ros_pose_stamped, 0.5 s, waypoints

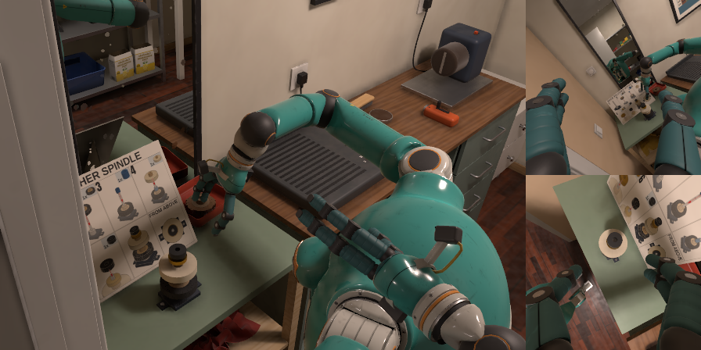R 433 -36 264, 34 26 -90, 77 -62 11, 90, tips 0 -54 145, 12 53 147, -12 53 147. L 51 248 616, 86 -51 -1, -41 -68 -61, 126, tips 0 75 145, 12 -74 147, -12 -74 147. Base. Camera -81 789 1085, 34 -73 -59, -88 -46 6
right_pose: {position: {x: 0.4331, y: -0.0357, z: 0.2642}, orientation: {x: -0.875, y: -0.432, z: -0.215, w: 0.041}}
right_gripper: {position: 0.0899}
right_thumb: {thumb_x: 0.0000, thumb_y: -0.0542, thumb_z: 0.1453}
right_index: {index_x: 0.0115, index_y: 0.0529, index_z: 0.1466}
right_middle: {middle_x: -0.0115, middle_y: 0.0527, middle_z: 0.1467}
left_pose: {position: {x: 0.0513, y: 0.2481, z: 0.6156}, orientation: {x: -0.589, y: 0.397, z: -0.702, w: 0.043}}
left_gripper: {position: 0.1261}
left_thumb: {thumb_x: 0.0000, thumb_y: 0.0751, thumb_z: 0.1455}
left_index: {index_x: 0.0115, index_y: -0.0741, index_z: 0.1465}
left_middle: {middle_x: -0.0115, middle_y: -0.0741, middle_z: 0.1465}
base: {forward: 0.0000, left: 0.0000, turn_left: 0.000}

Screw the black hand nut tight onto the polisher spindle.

finished: true
